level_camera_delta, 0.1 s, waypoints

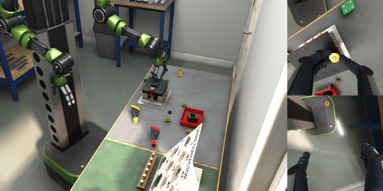R -408 844 1146, 2 100 -4, 77 -4 -64, 126, tips 0 -75 146, 12 74 147, -12 74 147. L 111 873 1409, -6 100 -3, 80 6 60, 17, tips 0 18 145, 12 -17 146, -12 -16 146. Base. Camera 1732, 1 58 81, 100 -2 0

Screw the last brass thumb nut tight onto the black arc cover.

R500500500501500500500i500500500m500500500 L500500498500583498486t500485494i500511496m500511495 B500500500
